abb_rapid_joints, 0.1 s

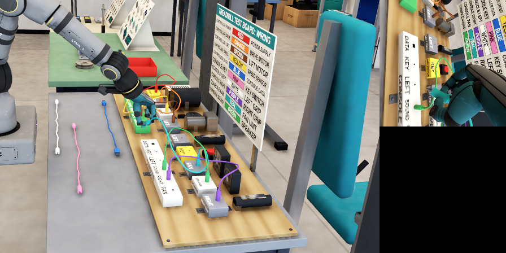R joints 55 20 39 115 21 18 -83, 501 -103 971, 13 -29 -95, 80 60 -8, 2, tips 16 28 90, 16 48 92, 5 38 52. Torso joints 577. Base. Camera 237 -1442 1542, 26 89 -38, 96 -25 7
MoveAbsJ [55.0,19.9,39.3,115.4,21.0,18.4,-82.6], vmax, fine, tool0;
g_MoveTo 1.9;
Set_thumb [16.0,28.2,89.6];
Set_index [15.8,47.7,91.8];
Set_middle [5.4,37.8,52.0];
Set_torso [577.1];
Set_base [0.0,0.0,0.0];

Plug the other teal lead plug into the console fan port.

MoveAbsJ [64.0,21.1,46.4,115.1,16.1,9.4,-98.4], vmax, fine, tool0;
g_MoveTo 0.0;
Set_thumb [17.5,43.2,81.6];
Set_index [18.8,32.6,81.7];
Set_middle [5.4,37.8,51.8];
